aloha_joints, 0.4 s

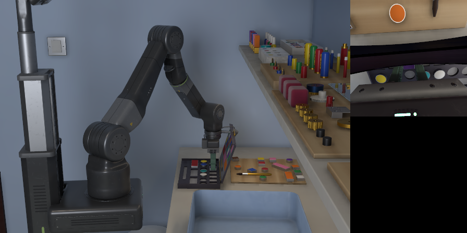R joints -45 51 88 -1 41 54, 463 312 27, 0 -1 -100, -14 -99 1, 27. Torso joints 425. Base. Camera 182 -1568 731, 7 97 -25, 100 -7 -2
[-0.791, 0.893, 1.528, -0.011, 0.721, 0.937, 0.24, 0.425, 0.000, 0.000, 0.000]

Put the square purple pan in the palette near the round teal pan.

[-0.792, 0.892, 1.529, -0.011, 0.721, 0.938, 0.38, 0.425, 0.000, 0.000, 0.000]
